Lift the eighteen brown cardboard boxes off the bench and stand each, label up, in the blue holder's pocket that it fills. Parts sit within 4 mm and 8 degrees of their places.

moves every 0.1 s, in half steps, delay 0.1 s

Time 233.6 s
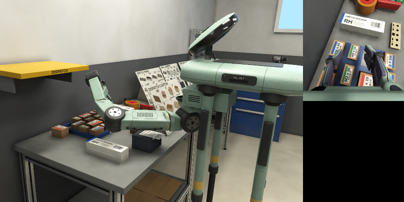C514 R429603623512581557598500479063e459588512

R538500466473470502500
R538500466476470500500
R538500464476472498500
R538500464474472498500
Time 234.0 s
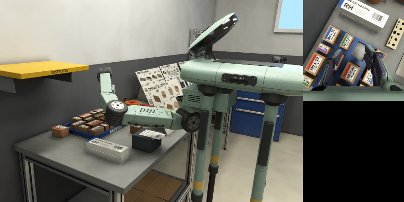C514 R437603615499590543600500502063e462577507

R538500466474472496500
R538502466474472496500
R538500464477472494500
R540500464477470492500
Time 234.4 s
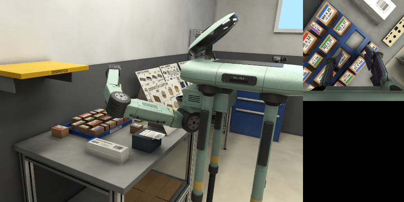C514 R445604608494597524597500523063e465566507

R540500464475470492500
R540500466475472490500
R540500466476470488500
R540500466478470486500
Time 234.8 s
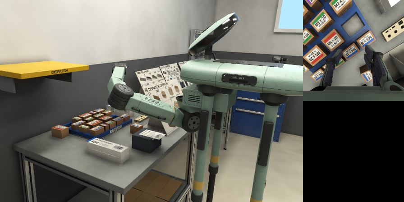C514 R454603600497600506590500544063e467559508

R540500464478470486500
R540500464480472485500
R540500466480472485500e504490501
R542502464480470483500
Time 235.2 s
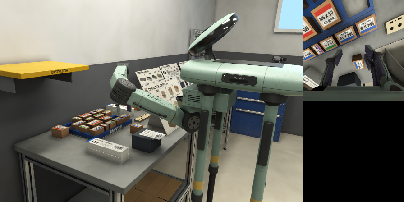C514 R463603592507599491578500563063e469555509

R546502463481470481500
R551506458484472483500
R558510451486476484500
R554516454490482486500
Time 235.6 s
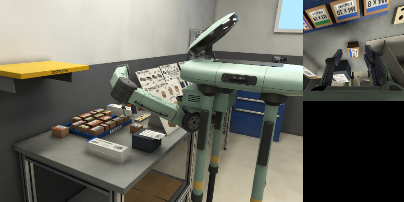C514 R475605582524595481561500579063e471553504

R537522469
R519520485
R507508495
hold
